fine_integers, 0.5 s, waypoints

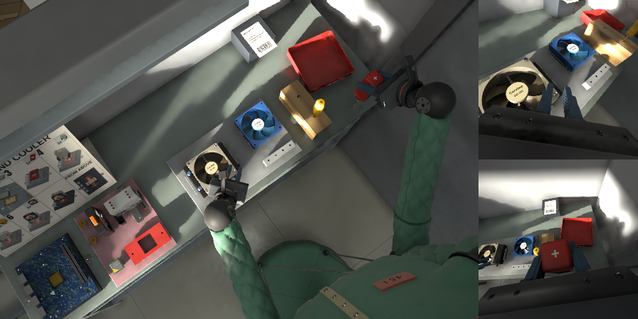R 551 -373 1112, 72 16 -67, 21 -98 -1, 42. L 556 47 888, 55 -53 -64, -70 -71 0, 20. Base. Camera 330 166 2135, 19 -12 -97, -50 -87 0
55145,-37329,111176,-27738,-2972,-12313,4180,55574,4731,88814,23993,-9827,11186,2026,0,0,0

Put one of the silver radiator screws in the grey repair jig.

55110,-37324,111249,-27735,-2973,-12321,3149,55566,4713,87909,24031,-9789,11178,2026,-1,-1,-2
